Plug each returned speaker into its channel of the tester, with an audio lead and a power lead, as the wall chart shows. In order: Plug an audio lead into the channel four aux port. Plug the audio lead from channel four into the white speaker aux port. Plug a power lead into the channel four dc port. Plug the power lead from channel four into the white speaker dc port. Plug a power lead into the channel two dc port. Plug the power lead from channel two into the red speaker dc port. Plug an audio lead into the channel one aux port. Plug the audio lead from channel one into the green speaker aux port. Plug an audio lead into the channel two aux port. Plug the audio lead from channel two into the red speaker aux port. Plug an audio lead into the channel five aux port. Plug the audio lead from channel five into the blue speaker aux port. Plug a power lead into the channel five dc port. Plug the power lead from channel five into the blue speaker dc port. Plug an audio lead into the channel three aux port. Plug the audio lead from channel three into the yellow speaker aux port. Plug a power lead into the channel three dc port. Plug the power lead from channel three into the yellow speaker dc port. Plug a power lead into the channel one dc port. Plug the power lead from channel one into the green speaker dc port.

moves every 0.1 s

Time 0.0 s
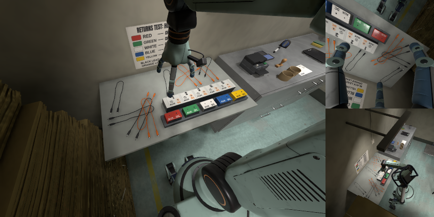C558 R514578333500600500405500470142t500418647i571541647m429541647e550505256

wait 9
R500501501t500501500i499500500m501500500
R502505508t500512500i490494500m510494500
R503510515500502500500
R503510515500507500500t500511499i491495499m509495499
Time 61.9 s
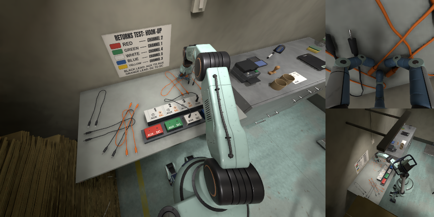C557 R549661428505598518428491569024t500479632i517510632m483510632e547567338

hold
Ri501500500
Rt500503502i497497500m504498500
R500506501t500504501
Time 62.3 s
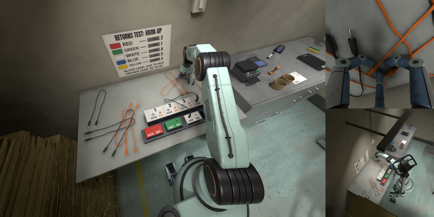C558 R549661428504598518428491569024t500479632i517510632m483510632e547567337

R500506501t500504501i497497501
Rt500503501i497498501m504498500
R500507501t500502501i497498501m504498500
Rt500502501i497498501m504498500
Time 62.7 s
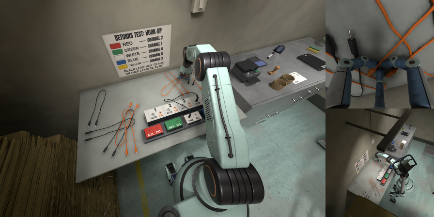C557 R549662428504598518428491569012t500485631i511506631m488507632e547567338

R501507501t500502501i497498501m504498500
Rt500502502i498499502m504497500
R500507501t500502502i498499502m504497500
Rt500497502i498498502m504497500
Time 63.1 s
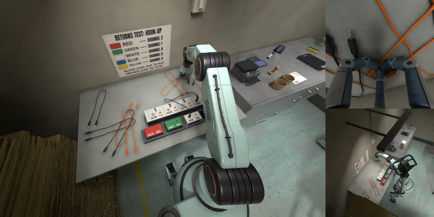C557 R549662429504598518428490569005t500488631i508505631m492505633e547567338

Ri497498502m505497500
Ri501500501m505496499
Rm505497499
Ri502502501m506497499
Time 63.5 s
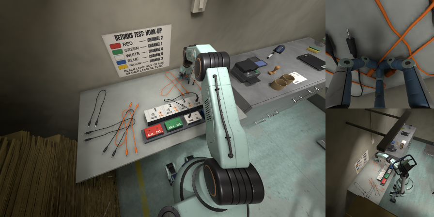C557 R549662429504598518428490569003t500486631i507503631m494503633e547567338

hold
R501504499
R501500499t500502500i496499498m505497496
R501495499t500503499m505496495
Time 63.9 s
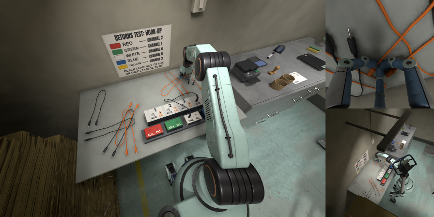C558 R549661428504598518428490569003t500485632i509504632m496503634e547567337

R501490500i495498497
R500484501m505497496
R500482500
R500482500
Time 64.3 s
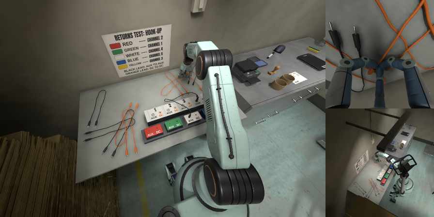C558 R549656428504598518428490569002t500486632i508503632m496502633e547564336

R500484500
R500490500
hold
hold
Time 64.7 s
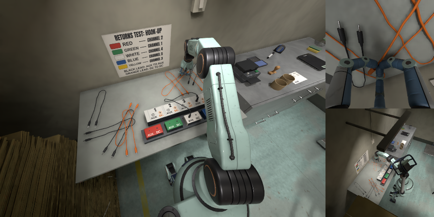C558 R549651428504598518428490569002t500486632i508503632m496502633e547562335

R500499500
R497492499
R493483497
R489474495501500500500
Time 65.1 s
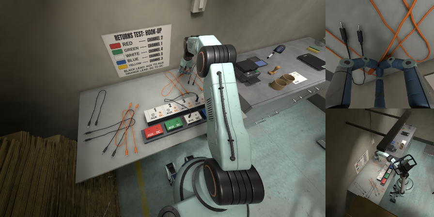C558 R547646427504598518428490569002t500486632i508503632m496502633e547559334

R487468493
R484461492503500503500
R482457491505500506500
R482454490506501507500
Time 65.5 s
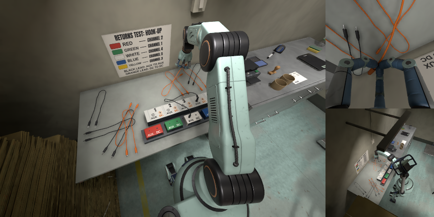C558 R540629424499597524429482568002t500486632i508503632m496502633e545547327

R483453490507501506500
R483452491508500506500
R483451491508500507500i495499498
R485452492508500507500
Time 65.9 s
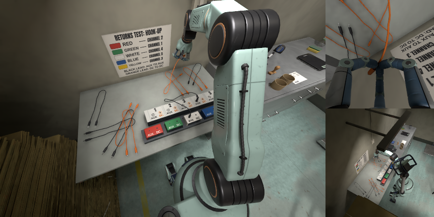C558 R532608420490593536432467566002t500486632i508503632m496502633e544533315

R486451492509501507500
R487451493509501507500t500503499
R488450493509501507500
R490450494510501507500
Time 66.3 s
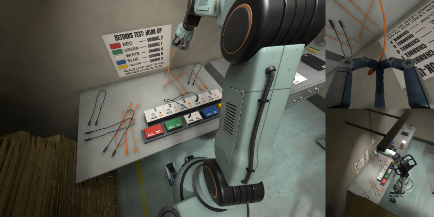C558 R526586418482585549437452561002t500486632i508503632m496502633e544523303

R491450495511501507500
R492449495511501507500
R493450496511501507500i495498497
R494449497511502507500
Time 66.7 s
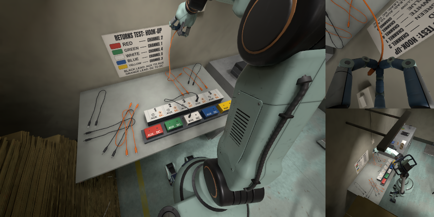C558 R523564416475574563444436553002t500486632i508503632m496502633e545516292

R495449497511502507500
R496449497512501507500
R497449497512501507500
R497449497512502507500
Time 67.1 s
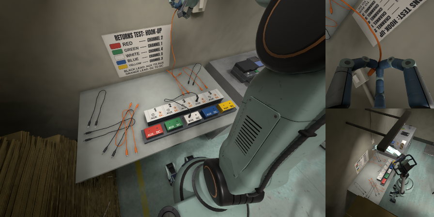C558 R521545415470561573451424543002t500486632i508503632m496502633e546512283

R498449498512502507500
R498449499512502507500
R499449499512502507500
R499449499512502507500
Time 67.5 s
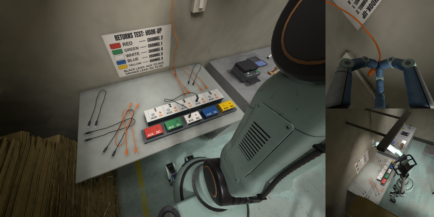C558 R520522415468544584461413530002t500486632i508503632m496502633e547510278

R499450499512501507500
R500449500512501507500t500503498
R500449500513502507500
R500449500513502507500
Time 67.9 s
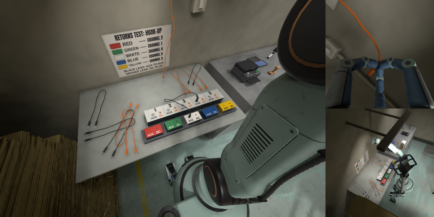C558 R520496415466522591471405513002t500486632i508503632m496502633e547509276

R499450499512501507500
R500452500512501507500
R500454501512501507500
R500459500511500506500
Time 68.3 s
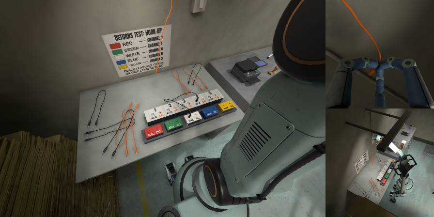C558 R520475415466504594481402497002t500486632i508503632m496502633e547510277

R499465500509500505500
R500471500508500504500
R500478500506500504500
R500487500
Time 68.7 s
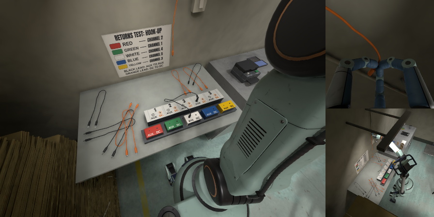C558 R520464415466492594487402487002t500486632i508503632m496502633e547511280

R499496500502500501500
hold
hold
hold
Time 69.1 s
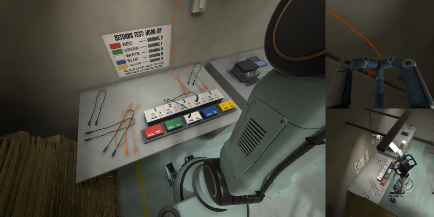C558 R520463415466491594487402486002t500486632i508503632m496502633e547511280

hold
hold
hold
hold
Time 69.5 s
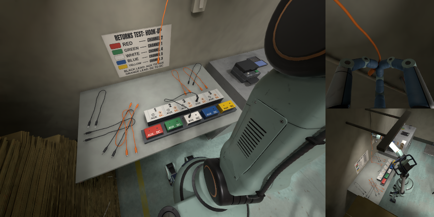C558 R520463415466491594487402486002t500487632i508503632m496502633e547511280

hold
hold
hold
hold
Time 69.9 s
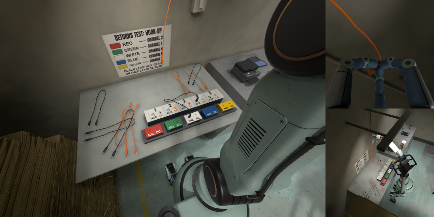C558 R520463415466491594487402486002t500487632i508503632m496502633e547511280

hold
hold
hold
hold
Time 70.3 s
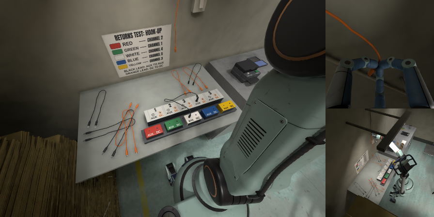C558 R520463415466491594487402486002t500487632i508503632m496502633e547511280

hold
hold
hold
hold
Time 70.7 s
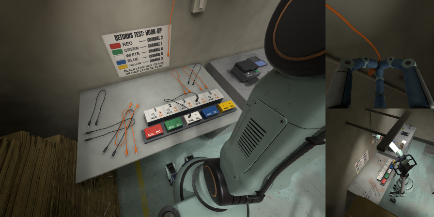C558 R520463415466491594487402486002t500487632i508503632m496502633e547511280

hold
hold
hold
hold
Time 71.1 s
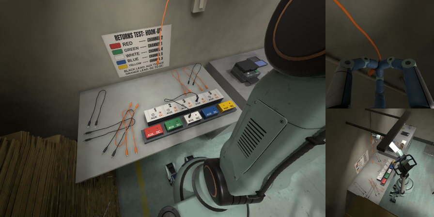C558 R520463415466491594487402486002t500487632i508503632m496502633e547511280

hold
hold
hold
hold
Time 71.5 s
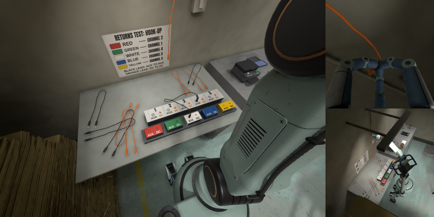C558 R520463415466491594487402486002t500487632i508503632m496502633e547511280

hold
hold
hold
hold
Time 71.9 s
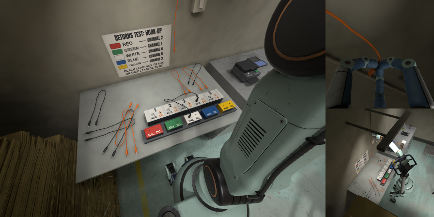C558 R520463415466491594487402486002t500487632i508503632m496502633e547511280

hold
hold
hold
hold
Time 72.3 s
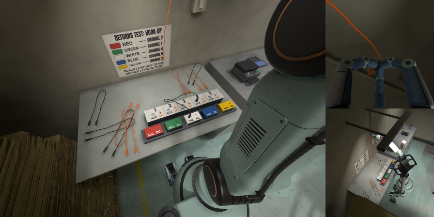C558 R520463415466491594487402486002t500487632i508503632m496502633e547511280

hold
hold
hold
hold
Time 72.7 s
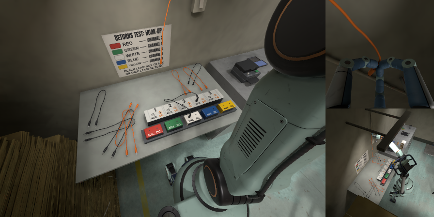C558 R520463415466491594487402486002t500487632i508503632m496502633e547511280

hold
hold
hold
hold
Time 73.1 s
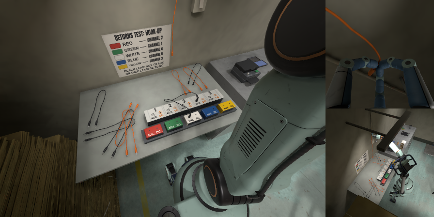C558 R520463415466491594487402486002t500487632i508503632m496502633e547511280

hold
hold
hold
hold
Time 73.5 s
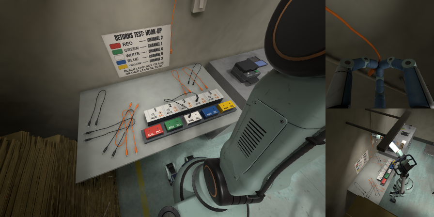C558 R520463415466491594487402486002t500487632i508503632m496502633e547511280

hold
hold
hold
hold
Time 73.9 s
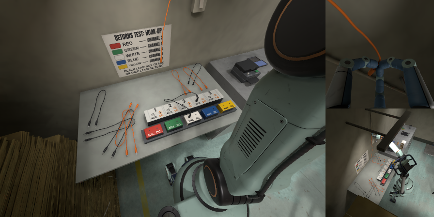C558 R520463415466491594487402486002t500487632i508503632m496502633e547511280

hold
hold
hold
hold
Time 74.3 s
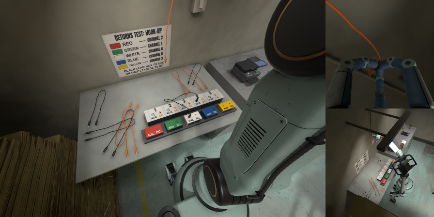C558 R520463415466491594487402486002t500487632i508503632m496502633e547511280

hold
hold
hold
hold
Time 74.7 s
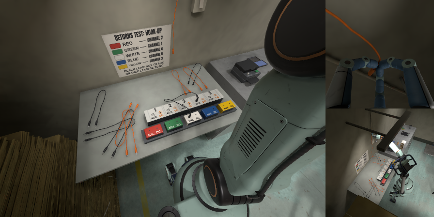C558 R520463415466491594487402486002t500487632i508503632m496502633e547511280

hold
hold
hold
hold
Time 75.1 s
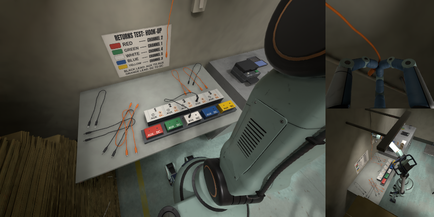C558 R520463415466491594487402486002t500487632i508503632m496502633e547511280

hold
hold
hold
hold
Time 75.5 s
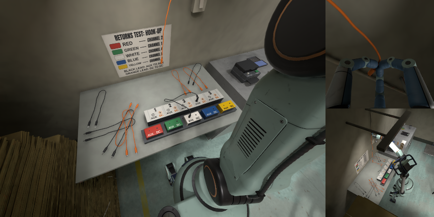C558 R520463415466491594487402486002t500487632i508503632m496502633e547511280

hold
hold
hold
hold
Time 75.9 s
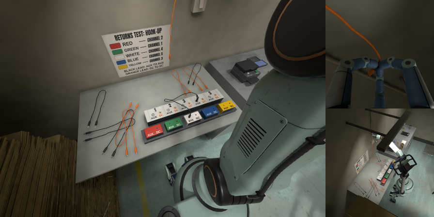C558 R520463415466491594487402486002t500487632i508503632m496502633e547511280

R499501500
R491505498499499500500
R482510496498498500500
R475515494497496499500
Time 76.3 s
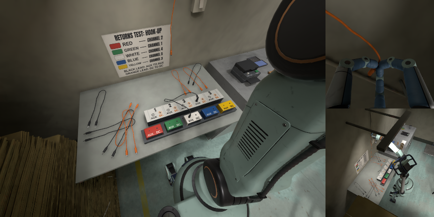C558 R516466414465492593487402487002t500487632i508503632m496502633e546510279

R469518493495492499500
R463522493493490499500
R460525492492489498500
R457527491492487498500
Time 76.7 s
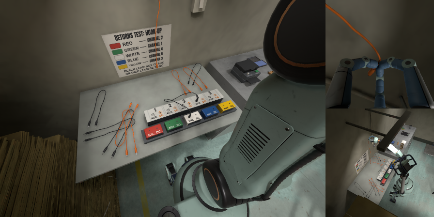C558 R500475411453501588486401494002t500487632i508503632m496502633e545510278

R456528490492487498500
R456528491492487498500
R456528491492487498500
R457529490492487497500
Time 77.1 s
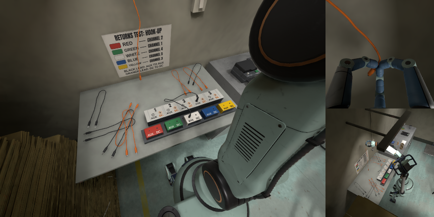C558 R478489406436514576484401504002t500487632i508503632m496502633e542511281

R458531489491487497500
R460533488491488497500
R463536488491488497500
R470539487490489497500
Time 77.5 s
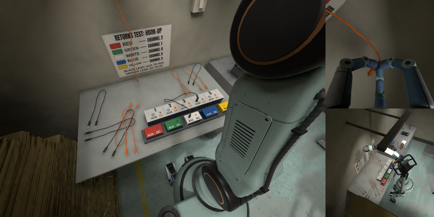C558 R462504400425526561478404514002t500487632i508503632m496502633e539513285

R479542486489490496500
R501542485488494495500
R522539486488498495500
R535536486488500495500
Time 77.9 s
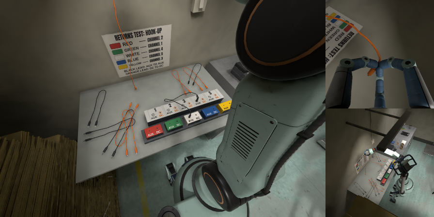C558 R462521395423538551471408526002t500487632i508503632m496502633e540512283

R538535488488501495500
R539535489488502495500m506497496
R539536489488502496500t500504498i494498496m507496495
R539535489488502497500i493498496
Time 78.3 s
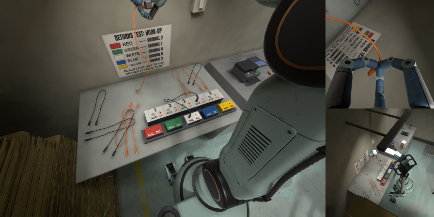C558 R481538389427552544467416544001t500487632i508503632m496502633e544510277

R540536489488503497500t500505497m508495494
R539535489488504497500t500504498i494498497m507496495
R539536489487504498500t500503498i495499497m506497496
R538536490486504499500
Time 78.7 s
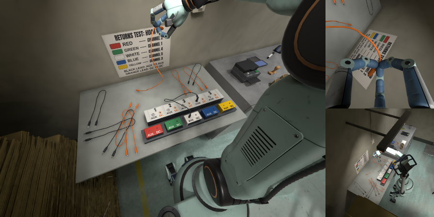C558 R498554383430561538469426560001t500487632i507502632m496502633e547509274

R538536490486504500500
R539537489487504500500
R539537489487504501500
R539537489486505502500i494499497m506496496
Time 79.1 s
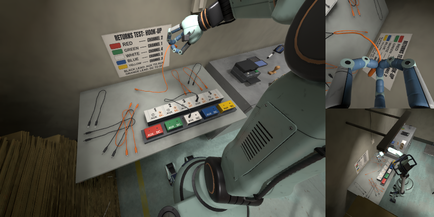C558 R514570378431566530474439575001t500487632i508502632m496502633e549509276

R539538490485506503500t500504498i493498496m507496495
R539537490485506504500
R538537489486506505500t500505497i492498495m508495494
R538536489486506505500i491497494m509495493
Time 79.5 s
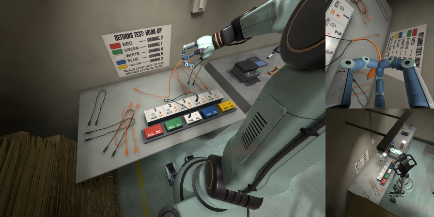C558 R531586373428566522486455588001t500487633i508502632m496502633e553511282

R539537488486507506500t500506496i490497494m510494493
R539538489486507508500t500507495i490497493m510494492
R538538489486507509500i489497493m511494492
R537540489486508510500t500506496i488497492m512495491
